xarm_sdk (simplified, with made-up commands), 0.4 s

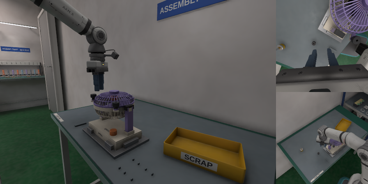R 526 -109 172, 0 0 -100, -94 -34 0, 30. Base. Camera 98 -593 275, 83 53 -19, 54 -84 1
arm.set_servo_cartesian([525.6, -109.2, 171.6, 179.9, -0.2, -70.2])
arm.set_gripper_position(235)
base.move(0.0, 0.0, 0.0)

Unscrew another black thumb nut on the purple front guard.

arm.set_servo_cartesian([452.2, -158.3, 197.8, 179.7, 0.1, -108.8])
